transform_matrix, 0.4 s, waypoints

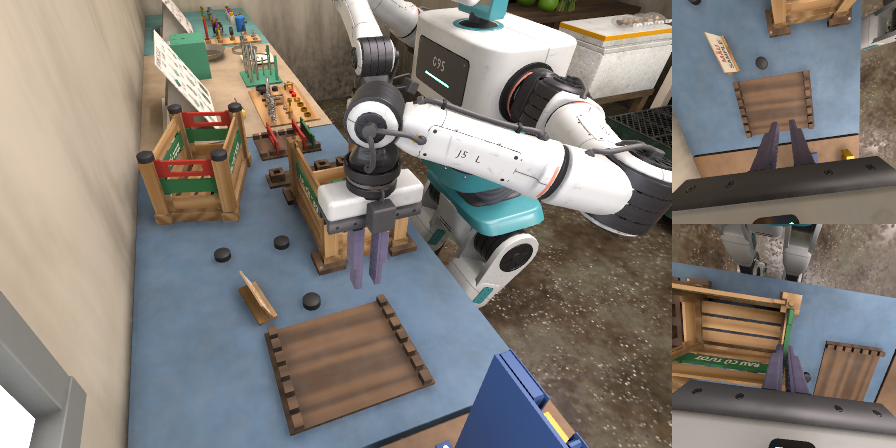R 354 124 193, 0 0 -100, -2 100 0, 6. L 459 382 215, 0 1 -100, -100 -2 0, 20. Base. Camera 632 771 667, -24 -73 -64, -95 31 -1
right matrix: -1.000 -0.022 -0.001 0.354 -0.022 1.000 0.002 0.124 0.001 0.002 -1.000 0.193; gripper: 0.006
left matrix: 0.017 -1.000 0.003 0.459 -1.000 -0.017 0.006 0.382 -0.006 -0.003 -1.000 0.215; gripper: 0.020
base: 0.000 0.000 0.000

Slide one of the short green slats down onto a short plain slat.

right matrix: -1.000 -0.023 -0.002 0.353 -0.023 1.000 0.003 0.123 0.001 0.003 -1.000 0.124; gripper: 0.000
left matrix: 0.017 -1.000 -0.001 0.459 -1.000 -0.017 0.021 0.382 -0.021 0.000 -1.000 0.215
